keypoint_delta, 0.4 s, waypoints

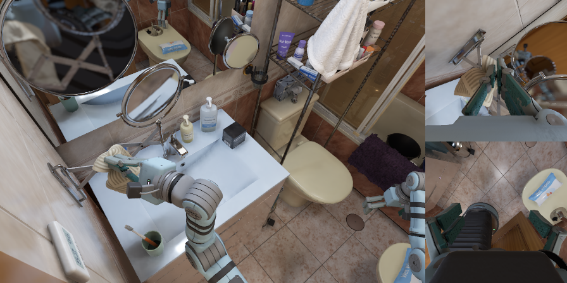R 676 948 409, 0 100 0, 99 0 -14, 120. L -203 510 329, -86 21 47, 16 -77 62, 3. Camera 1835, 2 79 61, 100 -3 0

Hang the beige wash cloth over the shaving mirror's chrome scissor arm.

R500500500 L457434513491457488494457507
